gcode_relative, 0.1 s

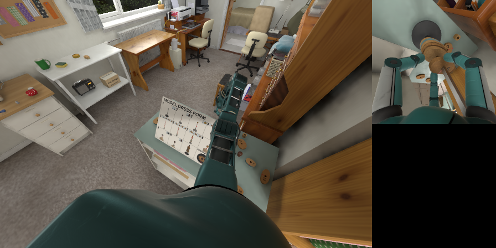R 641 94 961, 0 -34 -94, 4 -94 34, 48, tips 0 -31 151, 28 16 152, -29 17 152. Base. Head 32 52. Camera 94 41 1532, 52 32 -79, 53 -85 0

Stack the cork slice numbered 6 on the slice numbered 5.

G91 G1 X0.2 Y-0.1 Z-5.6 A0.1 B-0.1 C0.0 S33.0
